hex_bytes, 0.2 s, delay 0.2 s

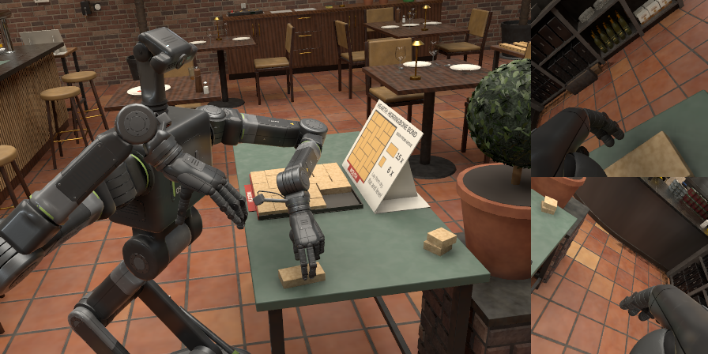R -134 434 804, 0 100 0, 100 0 -7, 96, tips 15 -12 123, 21 106 124, 4 106 125, -13 107 122, -28 104 102. L 47 736 1074, 0 100 0, -24 0 97, 74, tips 15 -2 125, 24 -92 125, 6 -92 126, -10 -40 66, -21 -39 59. Base. Camera 783, -3 41 91, 100 7 0

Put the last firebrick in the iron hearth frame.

8008008008008008000008008008008008008008008008008008008008008008007FE80A7FE8008008003A7800800800800800800800800800800800800800800800800800800
